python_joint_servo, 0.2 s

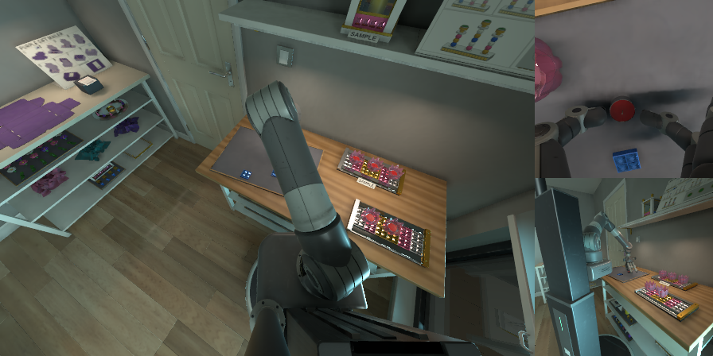R joints -30 54 -35 92 20 55 94, 647 51 31, -3 -5 -100, -59 -81 5, 44, tips 0 -35 158, 30 123 158, 0 32 160, -30 123 158. Torso joints 769. Camera 9 157 824, 53 0 -85, 1 -100 0
arm.servo_j([-0.530, 0.948, -0.603, 1.599, 0.354, 0.968, 1.634])
arm.gripper.move(0.044)
arm.move_thumb(0.000, -0.035, 0.158)
arm.move_index(0.030, 0.123, 0.158)
arm.move_middle(0.000, 0.032, 0.160)
arm.move_ring(-0.030, 0.123, 0.158)
torso.move(0.769)

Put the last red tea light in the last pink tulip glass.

arm.servo_j([-0.525, 0.962, -0.595, 1.598, 0.370, 0.948, 1.634])
arm.gripper.move(0.041)
arm.move_thumb(0.000, -0.034, 0.158)
arm.move_index(0.030, 0.124, 0.157)
arm.move_middle(0.000, 0.031, 0.160)
arm.move_ring(-0.030, 0.125, 0.156)
